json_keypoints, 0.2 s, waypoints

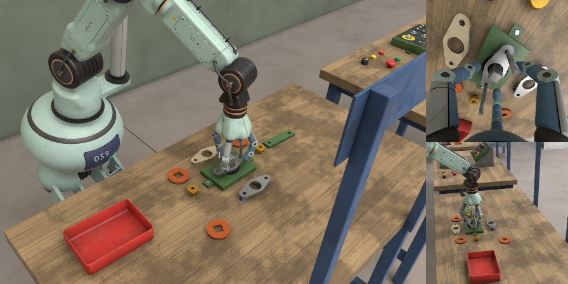R 486 88 56, 0 1 -100, 99 -14 0, 66, tips 0 -41 147, 35 20 146, -35 20 146. Base. Camera 971 -649 791, -47 63 -61, 78 62 5
{"arm": {"points": [485.9, 87.2, 175.6, 443.7, 94.1, 55.6, 528.5, 82.4, 55.7], "thumb": [0.0, -41.0, 146.9], "index": [35.2, 20.2, 146.3], "middle": [-35.4, 20.4, 146.4]}, "base": [0.0, 0.0, 0.000]}

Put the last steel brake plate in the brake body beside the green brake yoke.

{"arm": {"points": [485.5, 87.1, 151.6, 443.4, 94.2, 31.4, 528.8, 82.3, 31.8], "thumb": [0.0, -41.2, 146.9], "index": [35.5, 20.3, 146.3], "middle": [-36.0, 20.3, 146.5]}, "base": [0.2, -0.1, 0.000]}
